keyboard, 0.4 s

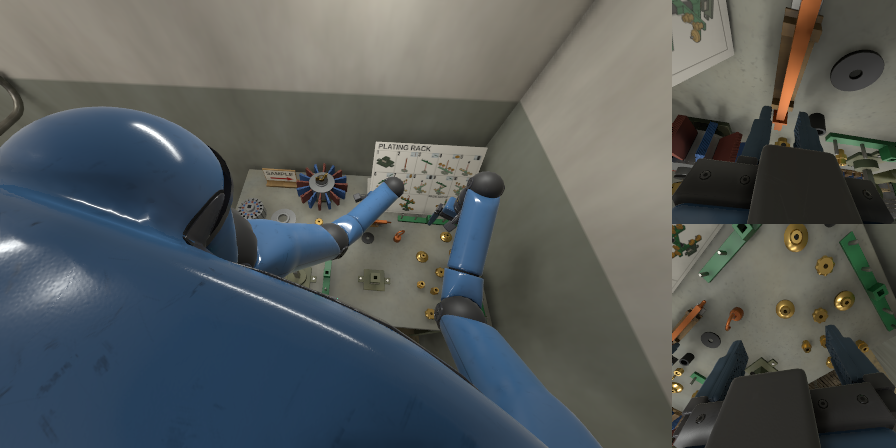R 366 672 347, 0 100 0, 83 0 -56, 94. L 99 824 484, -42 91 3, -8 0 -100, 29. Base. Camera 1723, 0 88 48, 100 0 0

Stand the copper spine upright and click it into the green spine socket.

L> f33 w2
